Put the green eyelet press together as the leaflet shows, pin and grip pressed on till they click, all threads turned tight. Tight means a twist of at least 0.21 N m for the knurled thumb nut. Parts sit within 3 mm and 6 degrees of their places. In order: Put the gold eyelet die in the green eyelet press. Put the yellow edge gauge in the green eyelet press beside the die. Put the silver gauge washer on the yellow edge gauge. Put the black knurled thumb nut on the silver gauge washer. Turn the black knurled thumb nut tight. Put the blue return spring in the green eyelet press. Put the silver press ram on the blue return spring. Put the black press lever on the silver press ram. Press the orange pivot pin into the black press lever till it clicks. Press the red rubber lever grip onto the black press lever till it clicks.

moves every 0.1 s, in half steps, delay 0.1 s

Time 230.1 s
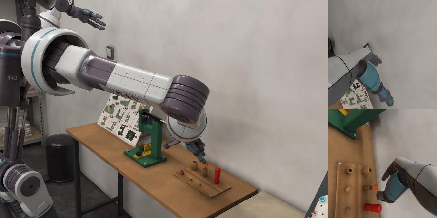C520 R557684601558581502508492599027t521526653i522591655m509555593e521577480 L411553768596527490504455411119t521514652i530370654m506370654e305618706

R501508502t500501500
R504518502t500504500i500496500
R508528501499500498500t500505500
R511532501i500495500
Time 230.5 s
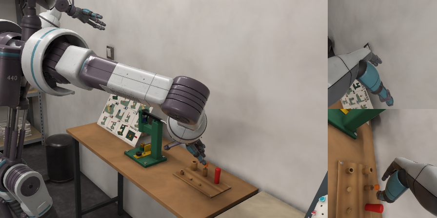C520 R558687601558581501508492599023t521528653i522589655m509555593e521578481 L411553768596527490504455411119t521514652i530370654m506370654e305618706

R511532501i500497500
R510526499t501509498i502490498m500500497
R507516499t500501500i500499500m499500500
Rt500503500i500496500m499500500
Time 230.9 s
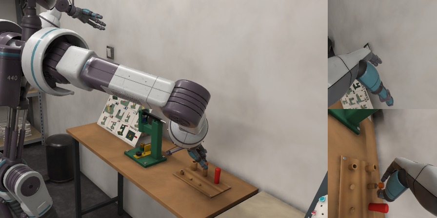C520 R560693601559581501508493599013t522535652i523581654m509554591e522582483 L411553768596527490504455411119t521514652i530370654m506370654e305618706

Rt499496501i499504501m500500502
hold
Rt500500501i500499500
Rt500504500i500496500
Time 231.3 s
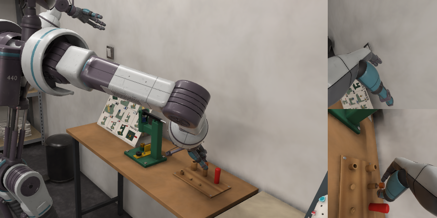C520 R560693601559581501508493599017t521532653i523584655m509554593e522582483 L411553768596527490504455411119t521514652i530370654m506370654e305618706

Rt500505500i500495500
R500498500501502502500t500505500i501496500
Rt500504500i501495500
R500500500500500500500t500504500i501495500
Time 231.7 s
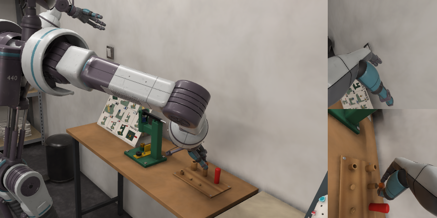C520 R560693601558581501509492599009t521537653i524578655m509554593e522582483 L411553768596527490504455411119t521514652i530370654m506370654e305618706

Rt500501500i499500500
Rt501510497i501491497m500500498
Rt502520493i503480493m500499496
Rt503528490i505472489
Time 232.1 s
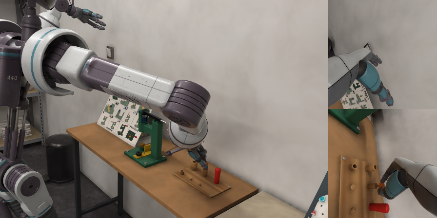C520 R560693601558581501509492599005t522540653i524576655m509555592e522582483 L411553768596527490504455411119t521514652i530370654m506370654e305618706

Rt503526490m500500496
Rt503526491i505472489m500500496
Rt503526490m500500496
Rm500500496
